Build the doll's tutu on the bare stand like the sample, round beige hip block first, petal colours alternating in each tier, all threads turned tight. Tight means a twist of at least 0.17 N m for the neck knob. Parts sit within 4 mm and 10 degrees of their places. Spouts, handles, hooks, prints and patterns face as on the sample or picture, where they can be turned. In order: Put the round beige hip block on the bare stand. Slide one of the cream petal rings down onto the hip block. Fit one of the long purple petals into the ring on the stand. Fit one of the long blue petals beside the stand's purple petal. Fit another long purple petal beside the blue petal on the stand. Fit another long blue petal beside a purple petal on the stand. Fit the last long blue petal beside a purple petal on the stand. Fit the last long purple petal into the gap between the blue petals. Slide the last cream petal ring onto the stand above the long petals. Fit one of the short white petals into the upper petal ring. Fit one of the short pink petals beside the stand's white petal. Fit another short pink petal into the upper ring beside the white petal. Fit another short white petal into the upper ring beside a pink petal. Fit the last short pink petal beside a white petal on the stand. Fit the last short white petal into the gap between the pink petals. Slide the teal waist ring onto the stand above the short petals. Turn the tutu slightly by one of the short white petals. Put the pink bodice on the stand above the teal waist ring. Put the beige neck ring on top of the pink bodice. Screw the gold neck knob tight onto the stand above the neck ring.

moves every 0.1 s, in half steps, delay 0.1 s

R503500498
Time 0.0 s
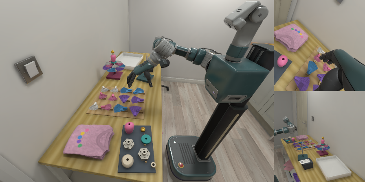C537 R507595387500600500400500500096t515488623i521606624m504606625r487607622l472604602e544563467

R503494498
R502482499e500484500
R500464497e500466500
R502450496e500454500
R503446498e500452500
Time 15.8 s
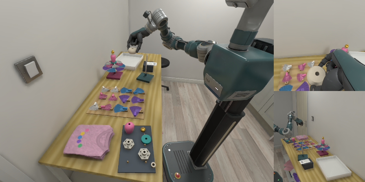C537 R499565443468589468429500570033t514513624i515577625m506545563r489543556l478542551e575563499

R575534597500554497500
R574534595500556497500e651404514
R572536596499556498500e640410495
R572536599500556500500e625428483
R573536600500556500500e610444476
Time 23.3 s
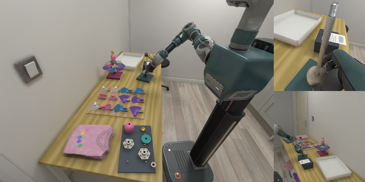C537 R527639512455589510525501597033t515513624i515577625m506545563r489543556l478542551e604547503

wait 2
Rt501517498i502485498
Rt500506500i500495500
Rt500499500i500501500
Rt500499500i500501500
Rt500498500i500501500
Rt500498500i500502500
Rt500495500i500506500m500500502r500499501l500499501
Ri500507500m500499505r500500503l500500503
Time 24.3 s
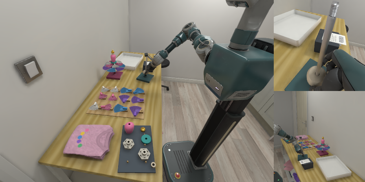C537 R527639512455589510525501597038t515510625i515580625m506545563r489543556l478542551e604547503

Rt500498500m500500506r500499504l500499504
Rm500500506r500499507l501498506
R503498498m500500506
R513488494m500499505r500499504l501499502
R525478487r500499503l500500502
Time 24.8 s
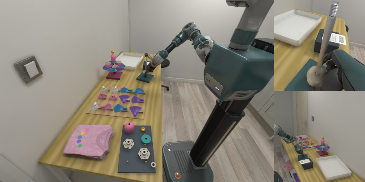C537 R528639512455589510525501597043t515507625i515586625m506544572r490541564l478540558e605546503

R530466462498494497500r500500502
R525464434493484493500r500500501
R498474406486470488500l501500501
R470488391481460484500
R453496384481454484500
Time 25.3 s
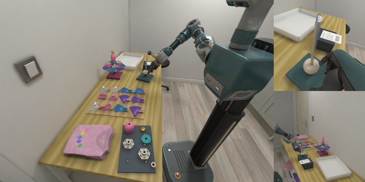C537 R531632497461592498511507599043t515507625i515586625m506543574r490541566l478540559e608542502

R450498383482450485500
R454500381484450487500
R456500382485450489500
R456500382486448490500
R456498382487448492500
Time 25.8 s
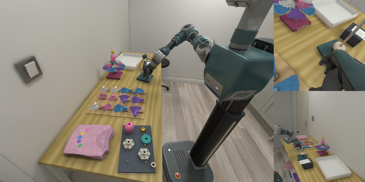C537 R520632466480594471470522593043t515507625i515586625m506543574r490541566l479540560e596553503

R460500379489448495500
R461500378489448498500
R461500378490446500500
R461498378490446500500
R466500378492446503500e424552468
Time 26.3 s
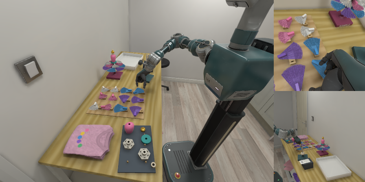C537 R509632434502591458432532566043t515507625i515586625m506543574r490541566l479540560e577569499

R467500376492448506500e423542463
R467498376491448509500e425544455
R468498374491446509500e426546449
R471500374494446512500e425542442
R471500374495446513500
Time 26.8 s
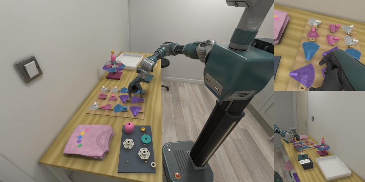C537 R501633402519588456409532525043t515507625i515586625m506543574r490541566l479540560e556581486

R473500375494448516500
R475500373494448516500
R479502373494448519500
R478504371495448521500e440518418
R481506372494448523500
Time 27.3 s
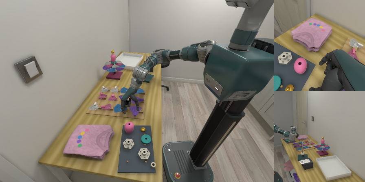C537 R494633369526589463404519477043t515507625i515586625m506543574r490541566l479540560e539589466

R482508373494450523500
R487512387495454521500
R490516405497462519500
R491520435498476514500
R495524462497490507500
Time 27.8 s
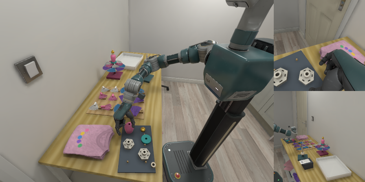C537 R490636343525592470418503442043t515507625i515586625m506543574r490541566l479540560e530592448

R499516484
hold
hold
hold
hold
R509514496t500502500i500497500
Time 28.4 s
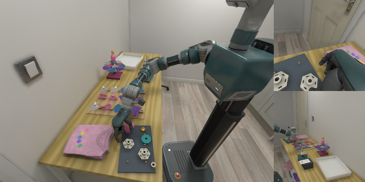C537 R489639338523593470421500439043t515507625i515586625m506543574r490541566l479540560e530594444

R515528494t500507500i500492500
R520534493t500511500i500488500
R518530495t500510500i500489500e506512498
R514530495t500508500i500495500e503508498
R508526497t501502499i501495499
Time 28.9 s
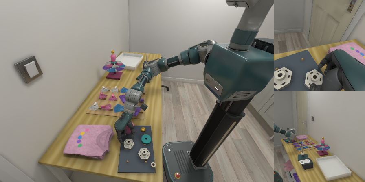C537 R493647337523593470421500439025t515518625i515574625m506543574r490541566l479540560e532597443

R500520497t501515497i502482496m500500498r500500498l500500498
R500516497t500502500i500499500m500500501r500499500l500499500
R502510499t501510499i501492499m500500499r500500499l500500499
Rt500494501i499509502m500500501r500500501l500500501
hold
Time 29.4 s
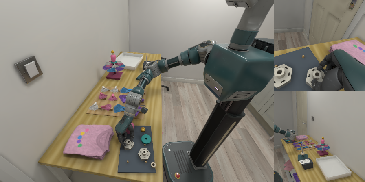C537 R493651337523593470421500439012t516527623i516566624m506543573r490540565l478539559e532599443

Rt499492501r500500501
Rt499500501i499498500
Rt499499501i499495500
Ri500495500
Rt499499500i500495500
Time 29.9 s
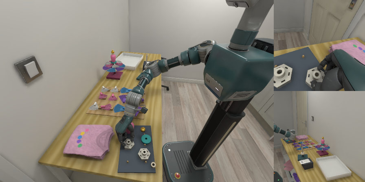C537 R493650337523593470421500439017t516523625i515568625m506543574r490540566l478539559e532599443

Ri500495500
Rt500508498i501493498r500500499
Rm500500499r500500498l501500499
Rm500500498l501500498
R503498498t500506499i501495499r500500498
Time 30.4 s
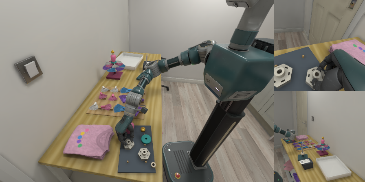C537 R493651337523593470421500439009t516528623i516562624m506543573r490540564l479539558e532599443

R503482498t500506499i501494499m500500497r500501498l500500498
R503460500t500507499i501493498r500501498
R502426510t500509498i501491497m500500497r500501497l500500498
R506398523t501510498i501490497m500500497l500501498
R509382538501502502500t501512497i501490497m500500497r500500497l501501498
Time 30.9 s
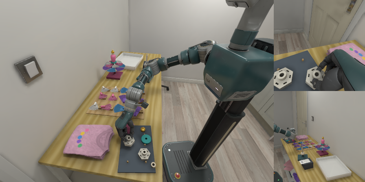C537 R493637339523593470421500439008t515529624i516561624m506543569r490541561l478540556e531593446

R510380546501504502500t501513497i501488497m500500497r500501498l501501498e494440548
R511380551500504500500t501514496i502486495m500501498r500501498e498438550
R511380551499504498500t501515496i502485495l500500499e502438548
R512382552502504499500t502517495i503483494
R512382552502506499500t502518495i503482494
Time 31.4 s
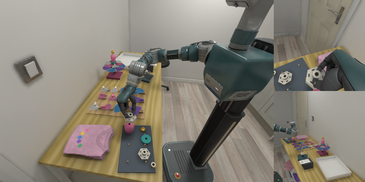C537 R495610351521593469419499442008t516530624i516561625m506544566r490542559l479541553e530581457

R513382554502506499500t502519494i503481493
R512388560500506500500t502520493i504480492m500500499r500500499l500501499
R515406577500504500500t502521493m500500498
R517430598500504500500t502518495i503483494r500501498l500501498
R521460614502506499500t502515495i501485494m500500498e572476589
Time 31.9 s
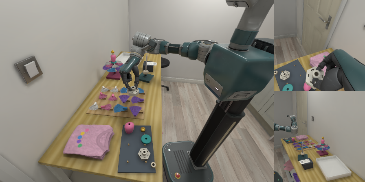C537 R498581371519593468415499447007t515530624i518561625m506544564r490542558l478541552e537566472

R523486623502506499500t502514496i500486495e589488592
R522500626500506500500t502512497i501488496m500501499e602494587
R521504624500506500500i501489496r499500499e608494578
R521508624502506499500t501510497i501491497e615484571
R521508624502506499500t501506499i501495499
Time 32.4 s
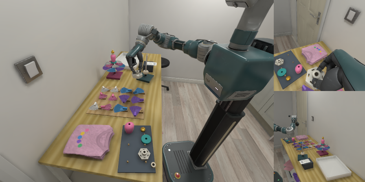C537 R503580404518593467412500452008t516530624i515561625m507545563r490543556l478542551e563563494

R521504624500506500500t500504499i500496499m500499501r500500501l501500501
R522506626500506500500i501495499m500499502
R522504626502506499500t500505499r500500502l501499501
R519504626502506499500m500500502l500499501
R519504626500506500500r500499501
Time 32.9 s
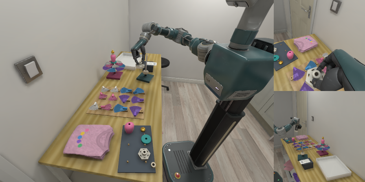C537 R508581438516593466410500457009t516529624i516562625m507544565r490543558l479541552e592555503

R521506627500506500500t500504499i500495499l500500501e578474504
R522506626m500500501r500499501
R521506624502504499500
R522506626502506499500i501496498m500500502r500500501l501500501
R521504627501508502500t501504499r500500501
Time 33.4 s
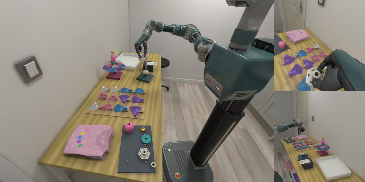C537 R513583471515592465408500461009t516529624i515562625m507544566r490541559l478541553e608550503

R521504627501506502500
R522504626502506499500t501505499i501495499
R522506626502506499500t501509498i501491498m500500499r500500499
R521506624t501512497i502488497m500500497r500501498l500500498
R520508620502502499500t501514496i502486496r500501497
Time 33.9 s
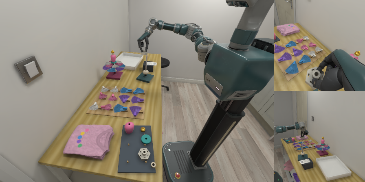C537 R519585504513592464406500466008t516529624i516561625m507544566r490542559l479541554e610549503

R519510611502502499500t501514496i502486495m500500497
R517514576t501515496m500501498r500501498l500501498
R514516541t501514496i502487496
R509510513
Rt501509498i501493498
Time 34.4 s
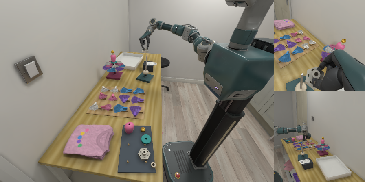C537 R522588523513592464406501467008t516530624i516561625m507545563r490543556l478542551e604551503

Rt500504499i500496499l500500501
Ri500497499m500499502r500499502l501499502
Rm500499503r500499503l501499503
Ri500495499m500499504r500499503
R505498487498500501500
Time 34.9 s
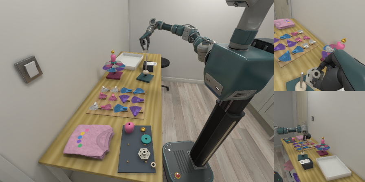C537 R522588523513592464406501467009t516529624i515562625m507544566r490542559l479541553e604551503

R511498468
R518500453497500502500
R519502447496500501500
R514504461496500501500
R507502478t500503500i500496499m500500501r500499501l500499501
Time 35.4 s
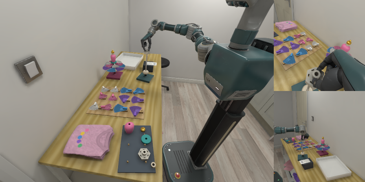C537 R525588513513592462406499467009t516529624i515562626m507544567r490542560l479541554e611549503

Ri500497499m499500502r500499502
Rt500502500i500498499l500499502
Rm500500502r500500502
R500500497m500500502r500500502l501500502
R500504497m500500502
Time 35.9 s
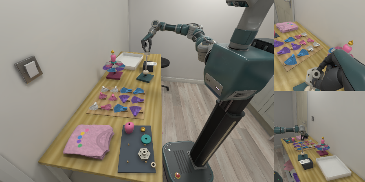C537 R526589512512591461406499467009t516529625i515562625m507544570r490541562l478539556e613548503

R502508499t500503499i500496499
R502510499t500504499i501495499
R502510499t500505499i501494499m500500499r500500499l500500499
R500508497m500500498r500500498
R500506497
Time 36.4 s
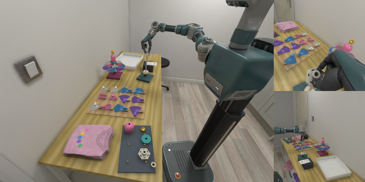C537 R526592512512591461406499467009t516529625i516562626m506544570r490541562l479540556e613548503

Rl500501499
Ri500496499
Rt500504499i500497499
Rt500503499i500498499m500500501r500500501l501500501
R502508496
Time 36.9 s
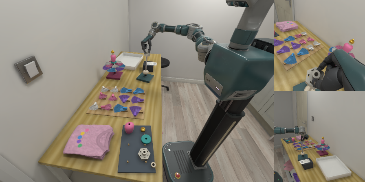C537 R526592512512591461406499467009t515529625i515562626m506544569r490541561l479540555e613548503

R502524496m500500502r500500502l500499502
R502544499t501504499i501496499
R500564497t501505499i501494499m500499500r499500500l500499500
R500576497m500500499r500500499l500500499
R500580497m500500498r500500498l501501498
